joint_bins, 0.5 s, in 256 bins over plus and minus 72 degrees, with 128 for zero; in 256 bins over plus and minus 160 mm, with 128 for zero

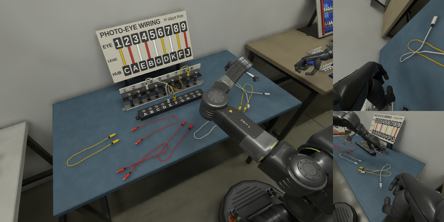R joints 94 83 -78 98 123 -69 -6, 433 -351 162, -22 42 -88, 89 46 0, 9, tips 17 30 107, 18 64 107, 7 44 74, -10 40 66, -21 39 60. L joints 101 17 -92 80 65 -55 9, 630 -13 127, 38 22 -90, -56 82 -3, 9, tips 17 -30 106, 18 -64 108, 7 -43 74, -10 -41 66, -21 -39 60. Torso joints 242. Base. Camera -7 620 785, 63 -23 -74, -40 -91 -6

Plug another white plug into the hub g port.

128 128 128 128 128 128 128 24 128 128 128 128 128 128 128 128 128 128 128 128 128 128 128 117 108 137 117 141 126 160 24 128 128 128 128 128 128 128 128 128 128 128 128 128 128 128 128 128 128 128
